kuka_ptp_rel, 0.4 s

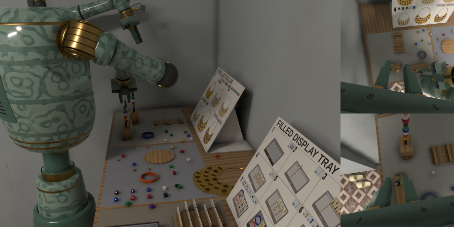R joints 64 18 -87 108 -159 80 15, 399 64 157, 29 41 -86, 81 -58 0, 23. L joints 99 33 -79 81 -113 99 -41, 557 124 408, 19 -34 -92, -86 -50 0, 26. Torso joints 454. Base. Camera -505 -1140 591, 67 67 -32, 70 -71 -4

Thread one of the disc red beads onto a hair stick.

R: PTP_REL {A1 0.49, A2 0.25, A3 0.22, A4 0.55, A5 0.37, A6 0.46, A7 -0.08}
